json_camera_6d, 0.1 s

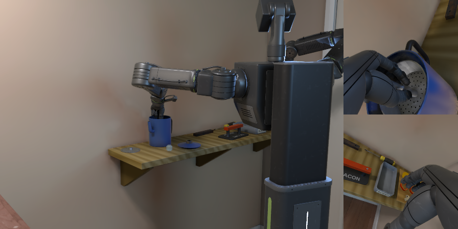R 521 -149 1928, 0 98 18, -34 -16 93, 81, tips 13 -10 103, 18 89 104, 3 90 105, -11 90 102, -24 88 86. L -57 38 1901, -1 98 18, 6 18 -98, 8, tips 13 -29 105, 20 -49 105, 5 -51 105, -9 -36 48, -18 -35 44. Base. Camera 490, 0 -98 -18
{"right": {"position": [0.521, -0.149, 1.928], "rotation": [-0.942, 0.062, -0.330, -0.336, -0.164, 0.928], "gripper": 0.081, "thumb": [0.013, -0.010, 0.103], "index": [0.018, 0.089, 0.104], "middle": [0.003, 0.090, 0.105], "ring": [-0.011, 0.090, 0.102], "little": [-0.024, 0.088, 0.086]}, "left": {"position": [-0.057, 0.038, 1.901], "rotation": [0.998, -0.005, 0.064, 0.064, 0.177, -0.982], "gripper": 0.008, "thumb": [0.013, -0.029, 0.105], "index": [0.020, -0.049, 0.105], "middle": [0.005, -0.051, 0.105], "ring": [-0.009, -0.036, 0.048], "little": [-0.018, -0.035, 0.044]}, "base": [0.000, 0.000, 0.000]}

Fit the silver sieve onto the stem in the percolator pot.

{"right": {"position": [0.521, -0.148, 1.929], "rotation": [-0.942, 0.062, -0.330, -0.336, -0.165, 0.927], "gripper": 0.081, "thumb": [0.013, -0.010, 0.103], "index": [0.018, 0.089, 0.104], "middle": [0.003, 0.090, 0.105], "ring": [-0.011, 0.090, 0.102], "little": [-0.024, 0.088, 0.086]}, "left": {"position": [-0.056, 0.034, 1.900], "rotation": [0.998, -0.005, 0.064, 0.064, 0.177, -0.982], "gripper": 0.011, "thumb": [0.013, -0.028, 0.105], "index": [0.020, -0.052, 0.105], "middle": [0.005, -0.052, 0.105], "ring": [-0.009, -0.036, 0.049], "little": [-0.018, -0.035, 0.044]}, "base": [0.000, 0.000, 0.000]}
